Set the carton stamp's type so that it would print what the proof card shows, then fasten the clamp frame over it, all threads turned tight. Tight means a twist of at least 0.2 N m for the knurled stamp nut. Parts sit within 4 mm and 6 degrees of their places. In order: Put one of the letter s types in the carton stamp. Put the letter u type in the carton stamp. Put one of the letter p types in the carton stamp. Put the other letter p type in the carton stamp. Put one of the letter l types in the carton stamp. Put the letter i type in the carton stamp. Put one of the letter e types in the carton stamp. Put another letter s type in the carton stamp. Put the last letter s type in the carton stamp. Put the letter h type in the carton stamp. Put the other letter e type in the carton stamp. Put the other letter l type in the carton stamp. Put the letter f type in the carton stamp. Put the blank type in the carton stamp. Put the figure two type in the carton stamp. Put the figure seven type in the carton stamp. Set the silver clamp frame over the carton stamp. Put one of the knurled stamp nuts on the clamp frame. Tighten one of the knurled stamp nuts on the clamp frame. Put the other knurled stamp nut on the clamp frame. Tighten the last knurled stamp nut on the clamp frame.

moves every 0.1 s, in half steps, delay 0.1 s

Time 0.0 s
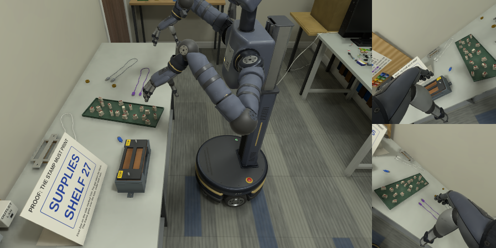C542 R475633557500600500400500494096t515488623i521606624m504606625r487607622l472604602e500598639 L475642455500600500600500506096t515512623i521394624m504394625r488393622l472396602e548638410

hold
B500500502
B500500508
B500500517
B500500526
L502500498 B500500534
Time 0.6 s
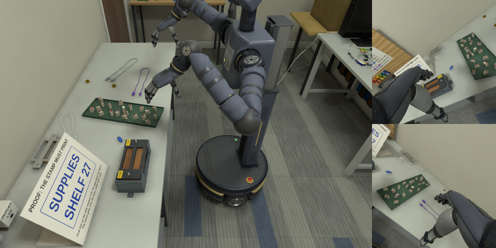C542 R475633554500600500400500491096t515488623i521606624m504606625r487607622l472604602e498598637 L478642452500600500600500509096t515512623i521394624m504394625r488393622l472396602e551638409

L502500498 B500500541
R500500498 L502500498 B500500549
B500500555
R502500498 B500500562
L502500498 B500500567
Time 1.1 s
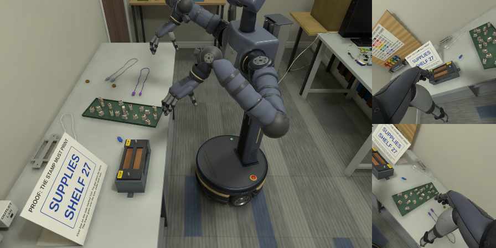C542 R475633534500600500403500474096t515488623i521606624m504606625r487607622l472604602e484598621 L496642434500600500597500526096t515512623i521394624m504394625r488393622l472396602e574638405

B500500572
B500500576
B500500579
B500500582
B500500584
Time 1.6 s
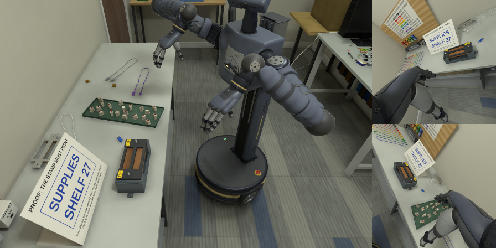C542 R483633504500600500414500448096t515488623i521606624m504606625r487607622l472604602e468598592 L531642414500600500586500552096t515512623i521394624m504394625r488393622l472396602e612638407

B500500585
B500500584
L502498502 B500500584
B500500582
B500500580
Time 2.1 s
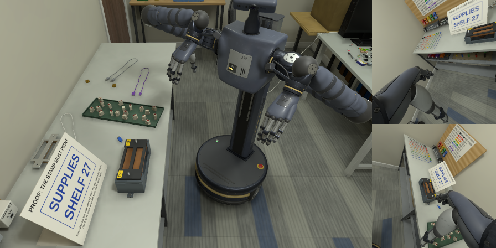C542 R501633475500600500435500424096t515488623i521606624m504606625r487607622l472604602e460598553 L574642404500600500565500576096t515512623i521394624m504394625r488393622l472396602e654638423

B500500576
L498500500 B500500572
B500500566
B500500561
B500500555
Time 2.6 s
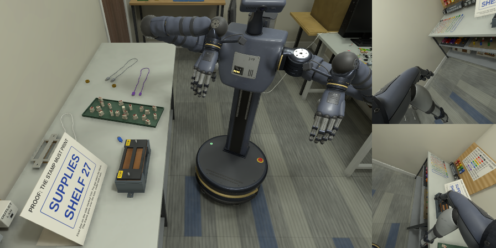C542 R523633455500600500457500410096t515488623i521606624m504606625r487607622l472604602e463598519 L612642406500600500543500590096t515512623i521394624m504394625r488393622l472396602e685638446

B500500548
B500500540
L498500500 B500500533
L496500500 B500500525
B500500516
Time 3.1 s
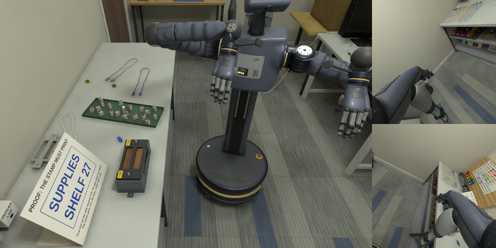C542 R538633446500600500472500404096t515488623i521606624m504606625r487607622l472604602e469598498 L634642412500600500528500596096t515512623i521394624m504394625r488393622l472396602e700638464

R496500502 L496498500 B500500507
B503500502
L498500500 B511500500
B522500499
R499502492 B532500499
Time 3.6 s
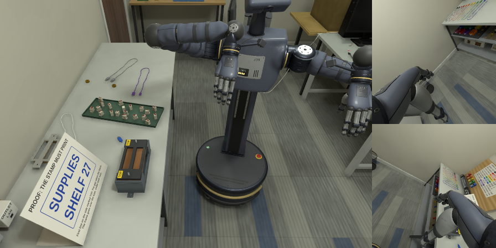C542 R539633444500600500474500404096t515488623i521606624m504606625r487607622l472604602e470598493 L636641411500600500526500597096t515512623i521394624m504394625r488393622l472396602e702638466

B542500499
B550500499
B557500499
B562500499
B566500499
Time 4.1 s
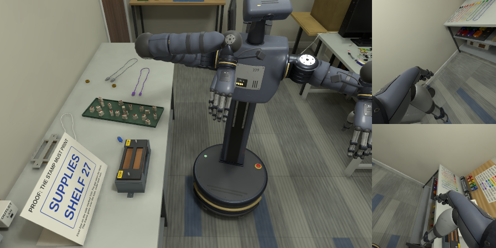C542 R532633419500600500473500404096t515488623i521606624m504606625r487607622l472604602e464598471 L629641386500600500526500596096t515512623i521394624m504394625r488393622l472396602e696638443

B568500499
B569500500
B568500500
B565500499
B561500499
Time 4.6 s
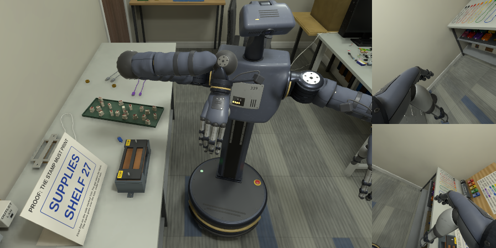C542 R522633383500600500473500404096t515488623i521606624m504606625r487607622l472604602e454598437 L619642350500600500527500596096t515512623i521394624m504394625r488393622l472396602e686638408

B555500499
B548500500
R500498504 B539500500
B530500500
B520500500
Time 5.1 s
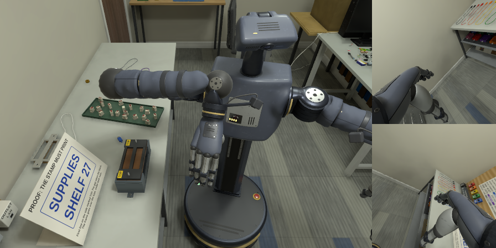C542 R515633358500600500473500404096t515488623i521606624m504606625r487607622l472604602e446598410 L611642325500600500527500596096t515512623i521394624m504394625r488393622l472396602e678638381

B509500500
B502500496
B499500487
B499500476
L496500498 B500500465
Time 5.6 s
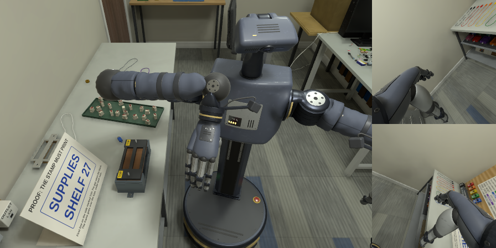C542 R512633357500600500471500404096t515488623i521606624m504606625r487607622l472604602e444598407 L608642321500600500529500596096t515512623i521394624m504394625r488393622l472396602e676638374

R496502498 B500500456
L496500498 B500500447
B500500439
R498498504 L498498502 B500500432
B500500427
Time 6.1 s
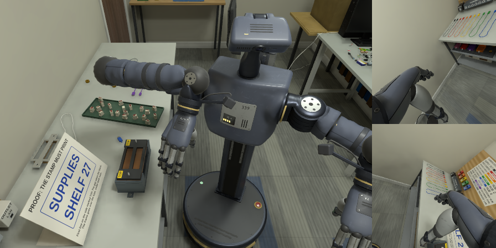C542 R494633367500600500453500412096t515488623i521606624m504606625r487607622l472604602e438598427 L581642314500600500547500588096t515512623i521394624m504394625r488393622l472396602e660638355

B500500423
B500500420
B500500419
R500500502 B500500419
B500500420
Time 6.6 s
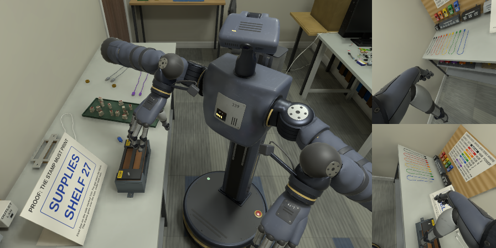C542 R471633390500600500430500429096t515488623i521606624m504606625r487607622l472604602e435598464 L539642314500600500570500571096t515512623i521394624m504394625r488393622l472396602e627638331

B500500424
B500500429
B500500435
B500500441
B500500450
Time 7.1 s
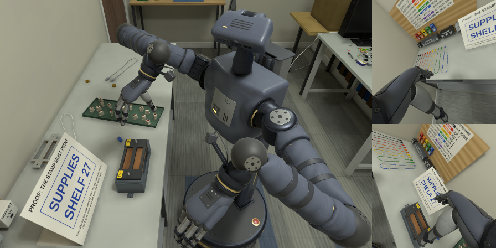C542 R457633416500600500414500450096t515488623i521606624m504606625r487607622l472604602e441598498 L502642325500600500586500550096t515512623i521394624m504394625r488393622l472396602e591638318

B500500460
R502498498 B500500470
L504500498 B500500480
R502500498 B500500490
R502500498 L504500498
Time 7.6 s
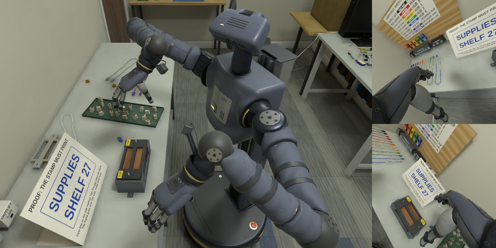C542 R453633429500600500408500461096t515488623i521606624m504606625r487607622l472604602e448598513 L487642333500600500592500540096t515512623i521394624m504394625r488393622l472396602e571638315

hold
hold
hold
hold
Ri499500500m500496500
Ri497500500m500476497r500484501l500495502
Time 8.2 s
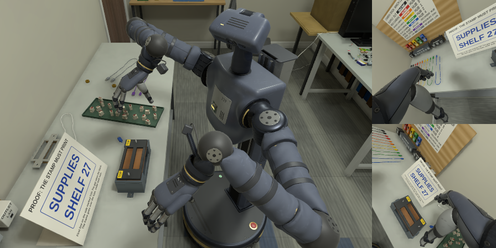C542 R453633429500600500408500461096t515488623i521606624m504606625r487607622l472604602e449598514 L487642333500600500592500539096t515512623i521394624m504394625r488393622l472396602e571638315

Ri496500500m501450480r500456492l502471507
Ri495500500m502446456r502439465l506443491
Rm502468457r503454448l507443463
Rm501489475r502481459l504469455
Rl500494469
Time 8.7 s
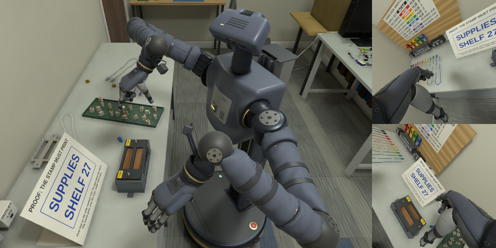C542 R453633429500600500408500461072t515488623i515605624m506545581r490540578l479539581e449598514 L488642332500600500592500539096t515512623i521394624m504394625r488393622l472396602e571638315

Rm500499495l500500490
Rm500500496r500500496l501501496
Rr500500498l501500498
Rr500500498
Rl500500499
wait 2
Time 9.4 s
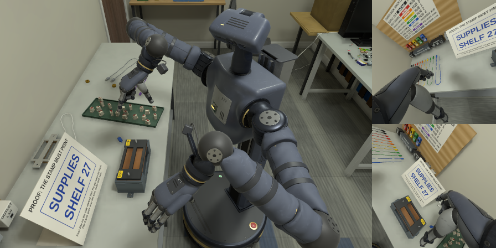C542 R453633429500600500408500461072t515488623i515605624m506544574r490540566l479539560e449598514 L488642332500600500592500539096t515512623i521394624m504394625r488393622l472396602e571638315

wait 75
R498498524500490500500t500505502i500490502
R499496550500478500500t500512502i500483502
R496498581500464500500t500511501i500485501
R495504599500452500500t500512500i500489500
R494510605500444500500t500509500i500489500
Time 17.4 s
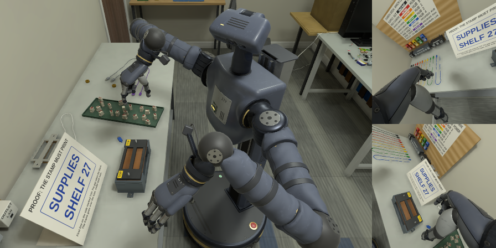C542 R452633441500600501418500443052t515499625i515588626m506544574r490540566l479539560e450603526 L488642332500600500592500539096t515512623i521394624m504394625r488393622l472396602e571638315

R496518603500440500500t500511500i500489500
R495526595500438500500t500511500i500489500
R496534589500438500500t500509500i500488500
R496542583500438500500t500509500i500494500
R495552579500440500500t500509500i500494500
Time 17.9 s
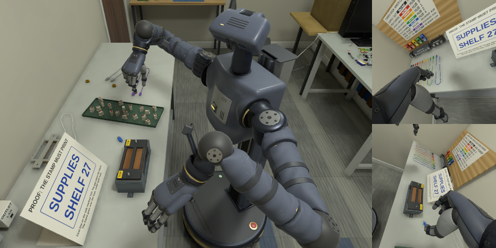C542 R451639467499600500460500408027t515515625i515571626m506544574r490540566l479539560e465623559 L488642332500600500592500539096t515512623i521394624m504394625r488393622l472396602e571638315

R495560571502440500500t500510500
R496566563502438500500t500504499i500492499r500501499
R497574553500438500500t501515496i502482495m500500498r500500498l500501498
R496580547500438500500t500503499i500497499m500500501r500501500l501500500
R496586541500438500500t499500501i499507501m500500501r500500501
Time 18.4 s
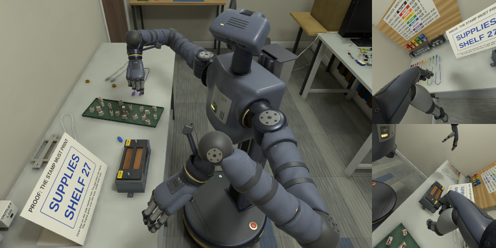C542 R450657484500600500515500401005t516530623i516556623m506544573r490540565l478540559e480632572 L488642332500600500592500539096t515512623i521394624m504394625r488393622l472396602e571638315

R497592532500438502500r500500501l500500501
R498598524500438502500
R498602520502440502500
R497600512502444500500e464512477 Le500500498
R499594506500450500500e464514475
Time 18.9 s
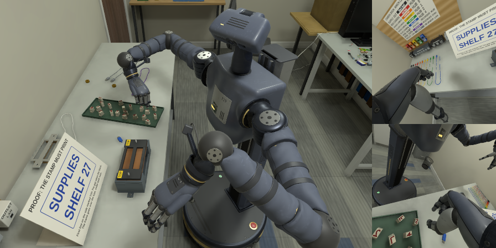C542 R450683491500600500565500424013t515527625i515566625m506544574r490540566l478539560e478635571 L488642332500600500592500539096t515512623i521394624m504394625r488393622l472396602e571638315

R498574504500466502500e472512481
R502554502500482500500
R502528500
hold
R500500500500500502500
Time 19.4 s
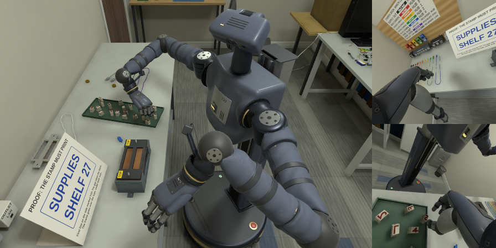C542 R450698492501600500580499440013t515527625i515567625m506544574r490540566l478539560e472638566 L488642332500600500592500539096t515512623i521394624m504394625r488393622l472396602e571638315

hold
hold
R498512500500498500500
R498528502
R500536502500498500500
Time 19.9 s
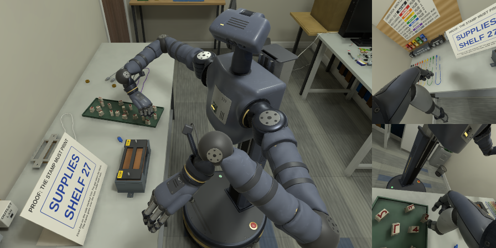C542 R450699492500600500581500441013t515527625i515567625m506544574r490540566l478539560e472638566 L488642332500600500592500539096t515512623i521394624m504394625r488393622l472396602e571638315

R500536502
R500530500
R500522500
R500512500
hold
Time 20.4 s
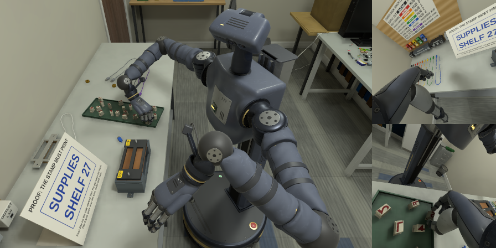C542 R450707492500600500581500441013t515527625i515567625m506544574r490540566l478539560e471640565 L488642332500600500592500539096t515512623i521394624m504394625r488393622l472396602e571638315

hold
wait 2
Rt500506500i500497500
Rt500507500i500496500
Rt500506500i500496500
Rt500501500i500499500
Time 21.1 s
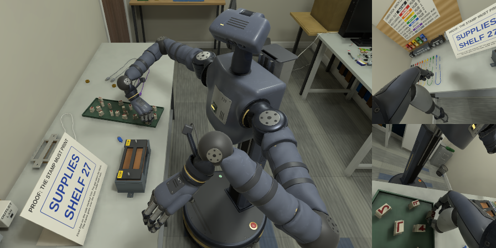C542 R450708492500600500581500441007t515532625i515564626m506544574r490540566l478539560e471640565 L488642332500600500592500539096t515512623i521394624m504394625r488393622l472396602e571638315

Rt501506498i501495498m500500499r500500499
Rt501511496i501490497m500500497r500500497l501500497
R500496500t502515495i502486496
R500476500m500500497r500500497
R500450498500498500500t501513496m500500497r500500497l501500498
R499422490500492500500m500500497r500500497l501500498
